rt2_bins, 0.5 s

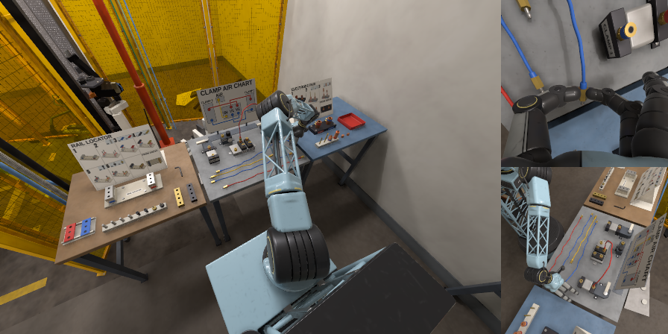R 717 -567 55, 29 13 -95, 87 -45 21, 7, tips 0 -18 158, 30 106 170, 0 12 161, -30 107 170. Camera 6 165 930, 56 -31 -77, -49 -87 0

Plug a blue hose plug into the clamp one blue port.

0 147 141 148 170 81 87 255 128 129 127 128 126 129 128 126 126 128 125 130
